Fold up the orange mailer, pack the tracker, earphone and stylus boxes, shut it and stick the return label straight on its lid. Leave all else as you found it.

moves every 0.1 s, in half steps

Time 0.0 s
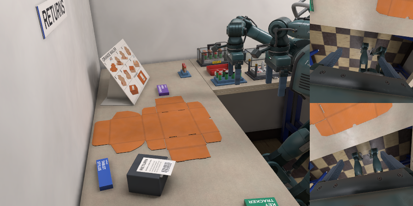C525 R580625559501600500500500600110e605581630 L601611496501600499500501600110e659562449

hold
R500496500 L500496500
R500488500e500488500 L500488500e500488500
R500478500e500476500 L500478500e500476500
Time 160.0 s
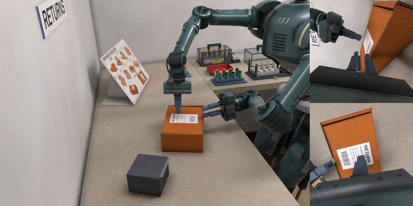C525 R517644525497598479401500516000e550560598 L541641520402511484511599498025e588618457

R536518494 L539466446500514500500e559488413
R524528496 L513466428500518502500e548452399
R512538499 L498468420500520502500e545426393
R504532500 L493470418500520500500
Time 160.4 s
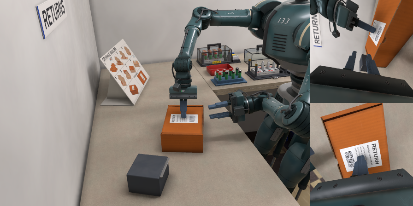C525 R521650525497598480401500516000e550561598 L544634505401510497510599497030e599610437

R500518500 L492470418500520500500
L489474417500518500500
L487476415502518500500
L488478421502518498500
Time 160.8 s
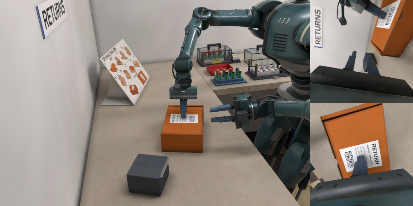C525 R521650525496598479401500516000e550562598 L542628487401510511509599496030e616591419

L493486450500512498500
R502514500
R504496500
R510480497
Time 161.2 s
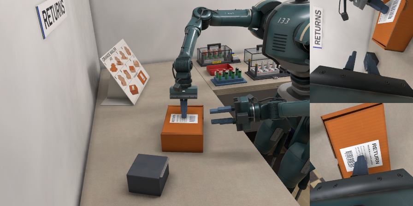C525 R522649525497598480401500516000e550562598 L541627483402510515510599495030e624585415

R525472493
R540482494
R540504496e504480498 L500500500
R532520495
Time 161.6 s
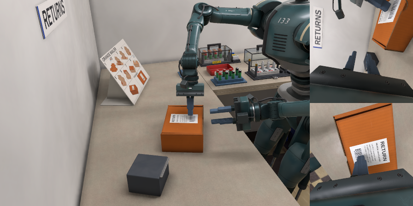C525 R529647523497598479401500516000e551557598 L541627483402510515510599495030e624585415

R520530496
R508530499
R500520500
hold
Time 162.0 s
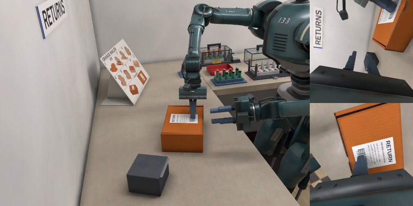C525 R531650523496598479401500516000e551558597 L541626484402510515509599495030e624585415

hold
hold
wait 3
L496502498
L494502499
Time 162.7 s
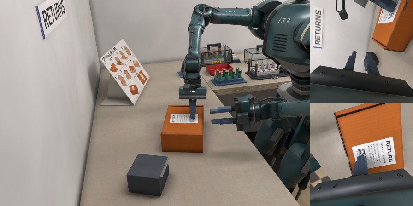C525 R531650523496598479401500516000e551558597 L541627483402510515510599495030e623585415

hold
hold
hold
R500476504500500500540
R501434510500500500540e506454523
